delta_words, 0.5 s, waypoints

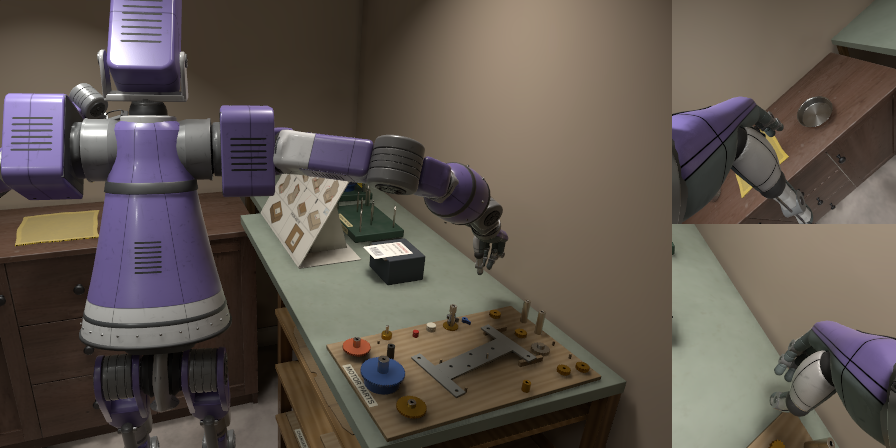R 389 614 1205, 3 100 4, 60 -5 80, 22, tips 15 29 124, 24 66 125, 6 65 125, -10 40 66. L -608 481 1486, 0 100 0, 18 0 -98, 96, tips 15 12 123, 21 -106 124, 4 -106 125, -13 -107 122. Base. Camera 725, 2 39 92, 100 -4 0

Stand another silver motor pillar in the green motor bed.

R right 88 down 8 near 88 cw 32 close 1t500500500i500500500m500501500r500500500 L right 0
